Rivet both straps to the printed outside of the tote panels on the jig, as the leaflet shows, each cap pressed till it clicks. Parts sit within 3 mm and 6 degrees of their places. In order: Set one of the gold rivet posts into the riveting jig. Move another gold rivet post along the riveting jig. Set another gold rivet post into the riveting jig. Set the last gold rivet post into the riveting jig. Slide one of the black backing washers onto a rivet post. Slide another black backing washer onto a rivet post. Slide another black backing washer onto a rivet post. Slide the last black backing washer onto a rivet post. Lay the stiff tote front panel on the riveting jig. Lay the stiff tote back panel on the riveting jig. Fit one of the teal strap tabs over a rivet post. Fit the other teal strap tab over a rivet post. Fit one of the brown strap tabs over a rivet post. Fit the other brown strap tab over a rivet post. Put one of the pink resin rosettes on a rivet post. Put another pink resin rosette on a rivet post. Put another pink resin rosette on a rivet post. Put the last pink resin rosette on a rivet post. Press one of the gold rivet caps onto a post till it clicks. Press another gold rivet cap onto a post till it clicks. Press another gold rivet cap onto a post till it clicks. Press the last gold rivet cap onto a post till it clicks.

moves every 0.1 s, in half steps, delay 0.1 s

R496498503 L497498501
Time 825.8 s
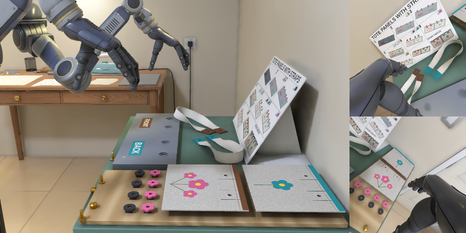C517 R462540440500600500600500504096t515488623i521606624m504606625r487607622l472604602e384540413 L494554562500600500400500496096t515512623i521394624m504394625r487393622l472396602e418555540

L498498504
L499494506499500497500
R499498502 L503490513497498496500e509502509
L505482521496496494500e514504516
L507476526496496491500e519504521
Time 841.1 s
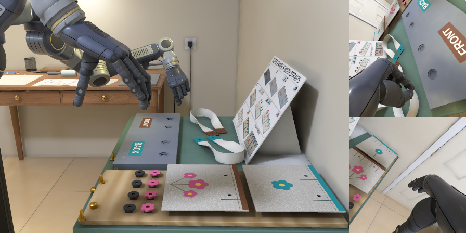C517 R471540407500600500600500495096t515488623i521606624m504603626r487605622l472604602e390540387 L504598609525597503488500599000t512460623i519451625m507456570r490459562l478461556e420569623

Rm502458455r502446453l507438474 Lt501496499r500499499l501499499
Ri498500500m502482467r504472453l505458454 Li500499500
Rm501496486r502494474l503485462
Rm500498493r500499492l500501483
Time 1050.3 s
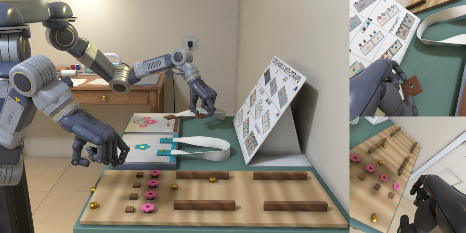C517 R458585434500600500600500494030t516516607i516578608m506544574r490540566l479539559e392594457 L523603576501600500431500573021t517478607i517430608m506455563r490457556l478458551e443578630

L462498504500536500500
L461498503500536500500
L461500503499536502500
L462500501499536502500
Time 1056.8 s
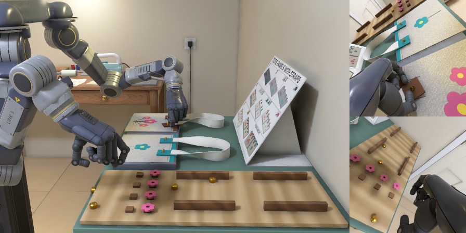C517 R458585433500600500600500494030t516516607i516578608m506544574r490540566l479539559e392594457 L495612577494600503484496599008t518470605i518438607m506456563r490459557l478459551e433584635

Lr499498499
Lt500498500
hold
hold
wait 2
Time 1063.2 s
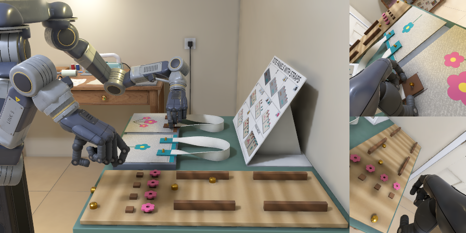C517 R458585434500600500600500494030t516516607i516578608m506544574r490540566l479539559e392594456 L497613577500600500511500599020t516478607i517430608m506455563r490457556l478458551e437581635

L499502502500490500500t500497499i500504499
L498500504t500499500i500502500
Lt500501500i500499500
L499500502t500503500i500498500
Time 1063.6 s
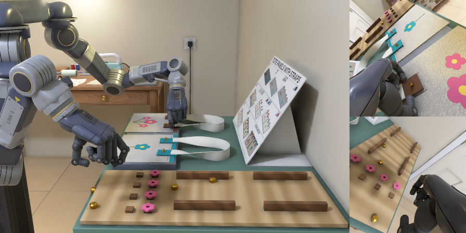C517 R458585434500600500600500494030t516516607i516578608m506544574r490540566l479539559e392594456 L497613577500600500506500600021t516478607i517429608m506455563r490457556l478458551e436582635

Lt500504500i500497500
Lt499505500i499495500
Lt500504500i499493500m500501505r500500503l500502504
Lt500502500i499493500m500502507r500501504l500501503
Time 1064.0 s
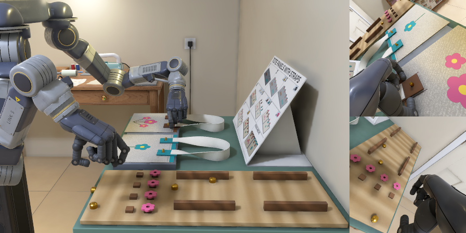C517 R458585434500600500600500494030t516516607i516578608m506544574r490540566l479539559e392594456 L497613577500600500506500600027t515483607i517426608m506455563r490457556l478458551e436582635

Li499495500m500501509r500502507l501502506
Lm500500506r500501504l501500503
Lm500499504r500500503l500500503
Lr500500502l500500502
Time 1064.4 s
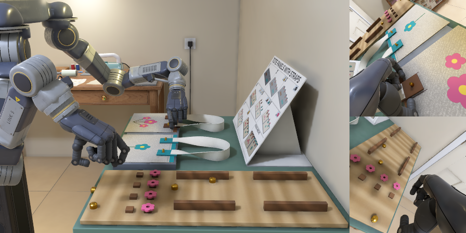C517 R458585434500600500600500494030t516516607i516578608m506544574r490540566l479539559e392594456 L497613577500600500506500600031t516484607i516420607m506457572r490459563l479460556e436582635

hold
Li500501500m500500501r500500502
Lr500500502l500500501
R500498504500498500500 L497496501
R506500519500490500500 L497476501i500501500r500501501
R513502536500482500500 L499450502500498500500i500501500l501501501
R521504553500472500500 L496424507500496500500i500501500
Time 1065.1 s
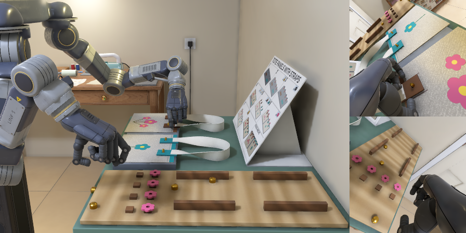C517 R459585435500600500600500498030t516516607i516578608m506544574r490540566l479539559e392594456 L497611577500600500506500600030t516484607i516421607m506456574r490459566l478460559e436581635

R526504564500466500500 L493408514500492500500i500501500
R528506570500464500500 L489412530500482500500e504474527
R528506570501462498500 L484424546500474500500e488482534
R528504570501462498500 L479450555500468500500e473498531
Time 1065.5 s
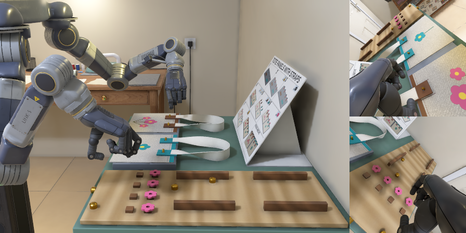C517 R464586446500600500598500518030t516516607i516578608m506544574r490540566l479539559e395594458 L496595579500600500501500600030t516484607i516422608m506456574r490460566l479461560e439576639

R528504570500464500500 L479474556500466500500
R528506570500464500500 L479490559499466502500
R528506570501462498500 L479498559499466502500
R529504568501462498500 L479500559500466500500
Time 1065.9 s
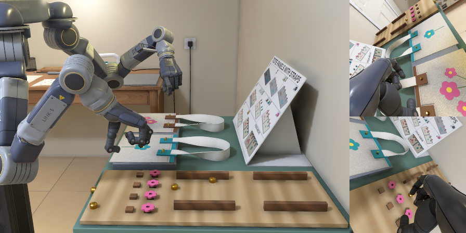C517 R471588464500600499587500549030t516516607i516578608m506544574r490540566l479539559e400594457 L491585593500600500473500596030t516484607i516422608m506456574r490460566l479461560e431578645

R529504568500464500500 L479498559500466500500
R529506568500464500500e533484492 L479500559500466500500
R529506568501464498500e535482493 L478500558502466501500
R529506568503464499500 L479498556502466501500
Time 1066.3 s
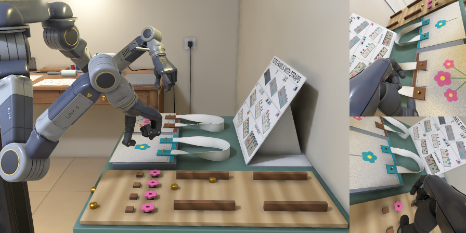C517 R477589478500600499572501569030t516516607i516578608m506544574r490540566l479539559e407591456 L487585605500600499451501587030t516484607i516422608m506456574r490460566l479461560e419583647

R529504568503462499500 L480498557500466500500
R529504568500462500500 L479500559500464500500
R528508570500464500500 L478500558502464501500
R528512570501464498500 L479498556502466501500e466508501
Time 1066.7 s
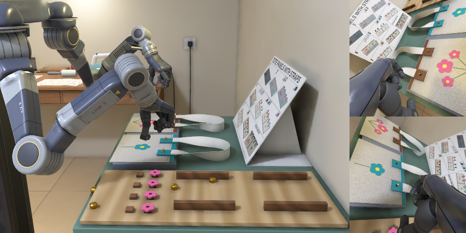C517 R485591495500600500546500589030t516516607i516578608m506544574r490540566l479539559e418586456 L482585620500600499427501568030t516484607i516422608m506456574r490460566l479461560e410586646

R528518565501464498500 L480498557500466500500e468506502
R524540559501468498500 L479500559500466500500
R520560550501472498500 L478500558500466500500
R511562528501484498500 L479498556502466501500
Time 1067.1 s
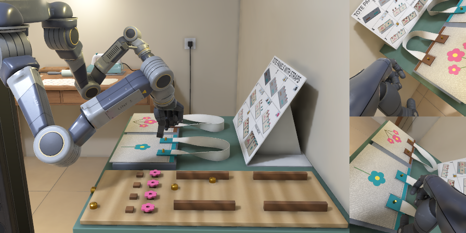C517 R491596510500600500520500598030t516516607i516578608m506544574r490540566l479539559e428583460 L478585633500600499411500546030t516484607i516422608m506456574r490460566l479461560e403589645

R501552507 L479498556502466501500
R496528498 L479498556500466500500
R496508498 L480498553500468500500
L483498543502474501500
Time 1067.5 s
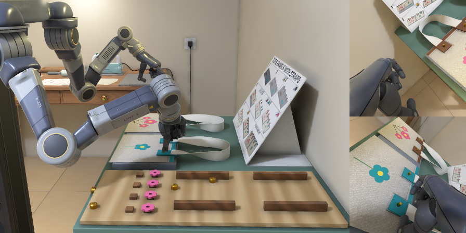C517 R493607514500600500513500599030t516516607i516578608m506544574r490540566l479539559e427586463 L474585644500600500403500524030t516484607i516422608m506456574r490460566l479461560e398590644

L488500530502482501500
L493500514501490498500
L498498504
hold
